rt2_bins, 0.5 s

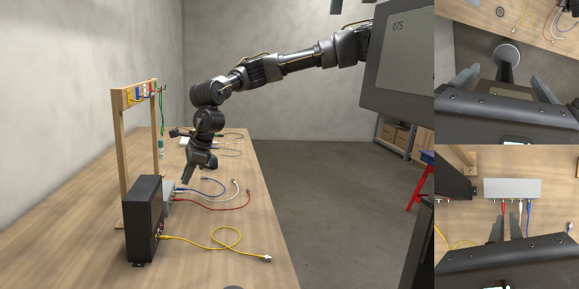R 633 -212 111, 36 -8 -93, 15 -98 14, 13. L 310 66 578, 0 0 -100, 0 -100 0, 110. Base. Camera 559 595 479, -3 -95 -30, -100 3 1

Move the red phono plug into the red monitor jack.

0 134 132 100 152 135 92 224 128 128 128 128 128 128 0 128 128 128
